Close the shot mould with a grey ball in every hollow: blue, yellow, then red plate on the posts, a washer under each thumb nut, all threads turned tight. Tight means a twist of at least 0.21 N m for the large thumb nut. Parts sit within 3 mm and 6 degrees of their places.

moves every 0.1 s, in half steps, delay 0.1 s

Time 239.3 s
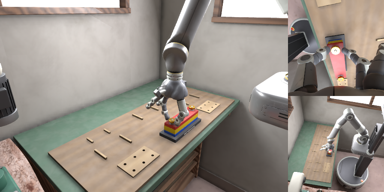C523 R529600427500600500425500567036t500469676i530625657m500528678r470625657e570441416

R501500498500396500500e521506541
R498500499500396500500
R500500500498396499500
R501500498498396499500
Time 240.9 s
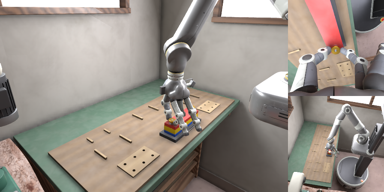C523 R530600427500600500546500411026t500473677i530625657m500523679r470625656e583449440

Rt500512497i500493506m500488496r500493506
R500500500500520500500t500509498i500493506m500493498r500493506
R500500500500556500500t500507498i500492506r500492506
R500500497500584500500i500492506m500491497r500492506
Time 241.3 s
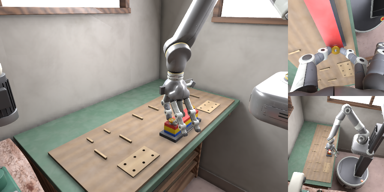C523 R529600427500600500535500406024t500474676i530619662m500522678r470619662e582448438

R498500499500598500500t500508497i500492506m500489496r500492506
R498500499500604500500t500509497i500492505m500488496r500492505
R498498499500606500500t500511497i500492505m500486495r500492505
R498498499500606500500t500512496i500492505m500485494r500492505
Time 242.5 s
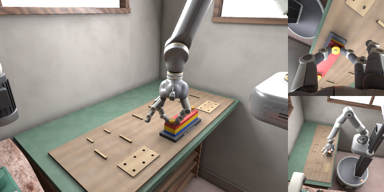C523 R529600427500600500407500536023t500475676i530598675m500521678r470597676e572442420

R500500500502604501500
R500498500500606500500
R500498500500606500500
R502500501500604500500
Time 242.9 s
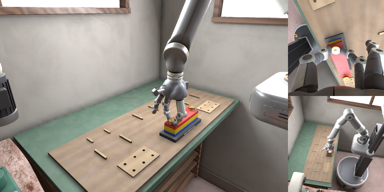C523 R529600427500600500472500596023t500475676i530598675m500521678r470595676e567441411

R502500501500604500500
R500498500500604500500
R500498500500604500500
R503500500500606500500
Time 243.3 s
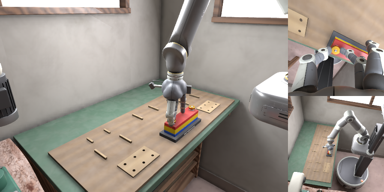C523 R529600427500600500550500587023t500475676i530598675m500521678r470595676e564441404

R501500498500606500500e484502469
R501498498500604500500
R501498498501604498500
R501500498501596498500t500506498m500491497
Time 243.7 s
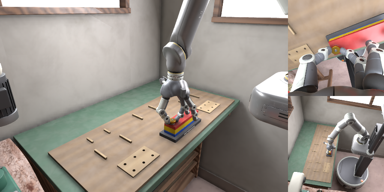C523 R530600427500600499595500532023t500475676i530598675m500521678r470595676e561442398

R501500498502582501500t500501500m500500501
R501498498502554501500t500498500m500501500
R501498498500522500500t500497500m500502500
R500500500t500497499m500503499
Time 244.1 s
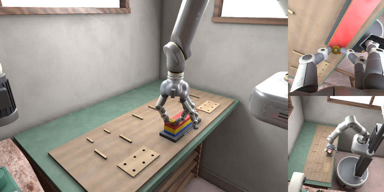C523 R530600427500600500596500472026t500474676i530598675m500523679r470595676e558443391

R502500501500500500500t500496499i500508496m500505499r500509496
R502500501t500498500i500516491m500504500r500519490
R500500500i500515490r500519489
R500500500500480500500i500511492r500515490
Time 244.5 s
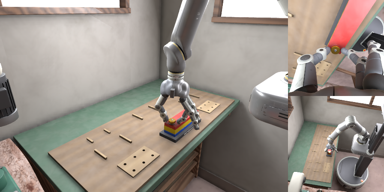C523 R530600427500600500595500470034t500470676i530609669m500527678r470608670e557443391

R500500500500444500500i500506496r500510492e512494526
R500500503500416500500i500515488r500509492
R500500503500400500500i500512490r500507494
R500500500500394500500i500507494
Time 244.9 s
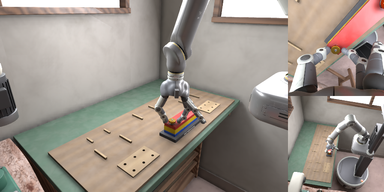C523 R530600427500600500599500517035t500470676i530621661m500528678r470621660e560442397

R500500500500394500500i500503497
R499500502500392500500i500502498
R499498502500392500500
R499498502498394499500i500503497
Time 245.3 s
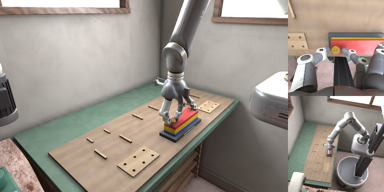C523 R529600428500600501553500585034t500470676i530622659m500528678r470625657e564441405

R500500500498394499500
R500502500500394500500e519502539
R498500499500394500500
R500498500500394500500
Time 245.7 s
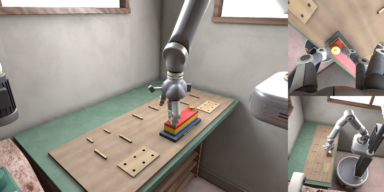C523 R529600428500600500484500599034t500470676i530622659m500528678r470625657e567441410

R500500500500394500500
R498500499498394499500
R498500499498394499500
R500500500500394500500
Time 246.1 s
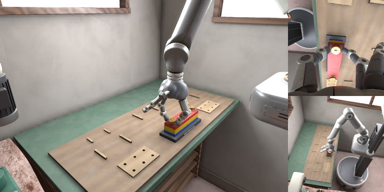C523 R529600427500600500416500555034t500470676i530622659m500528678r470625657e571442418

R501500498500392500500
R501500498500392500500
R500500500498394499500
R500500500500394500500
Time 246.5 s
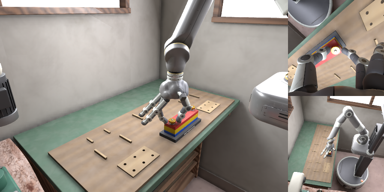C523 R529600427500600500403500474034t500470676i530622659m500528678r470625657e575443425

R501500498500394500500
R503500497500392500500
R502500501500392500500
R502502501500394500500
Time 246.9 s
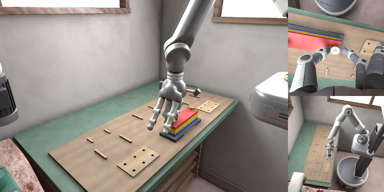C523 R529600427500600500463500407034t500470676i530622659m500528678r470625657e580446434

R500502500500398500500
R501500498500406500500t500505500i500502498m500495500
R502500501500418500500
R502500501500442500500t500502500m500494500
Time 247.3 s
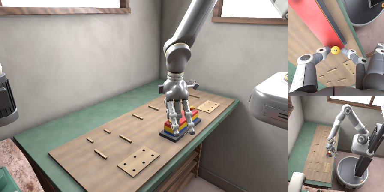C523 R529600427500600500530500405033t500471676i530622659m500527678r470625657e583448438

R498500499500474500500t500499500m500494500
Rm500495500
R500500500500500500500t500503499m500496499
Rt500509498i500501499m500491496r500497502
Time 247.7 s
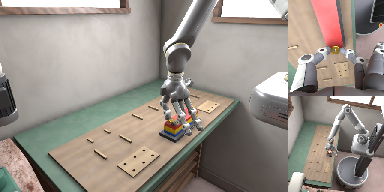C523 R529600427500600500554500416026t500472676i530621660m500521679r470625657e584449440

Rt500513496i500496503m500484493r500493506
R500500500500518500500t500516494i500494505m500476489r500493506e500500500
R500498500500552500500t500518493i500493505m500472487r500492506
R500498500500582500500t500519493i500495504m500472487r500492506
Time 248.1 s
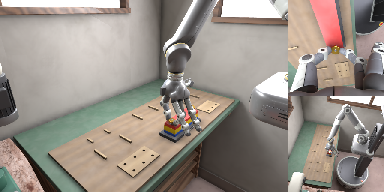C523 R529600427500600500545500411022t500475675i530615666m500520678r470618663e583449440

R498498499500598500500i500495503r500492506
R498498499500604500500i500494504r500492505
R500498500500604500500r500492505
R500498500500606500500i500494503r500493504
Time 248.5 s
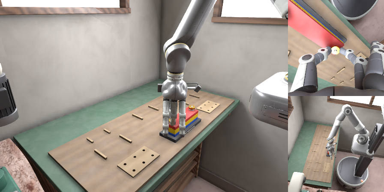C523 R529600427500600500482500402022t500475675i530609669m500520677r470610669e580447435

R500498500500606500500i500496502r500493504
R500498500500606500500i500496502r500494503
R500498500500606500500i500495503r500495502
R500498500500604500500e485492474
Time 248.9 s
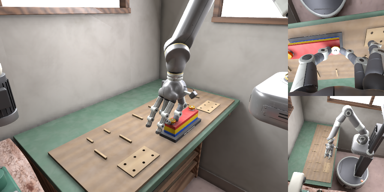C523 R529600427500600500416500446021t500475675i530603673m500520677r470601674e576444428

R500498500500604500500r500496502
R500498500500606500500
R500498500500606500500
R500498500500604500500
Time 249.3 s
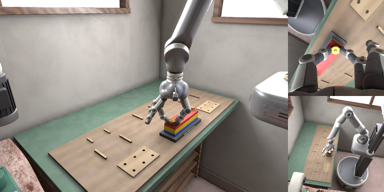C523 R529600427500600500403500525021t500475675i530599675m500520677r470596676e572442421

R500498500500606500500
R500498500500606500500
R500498500500604500500
R500498500500604500500
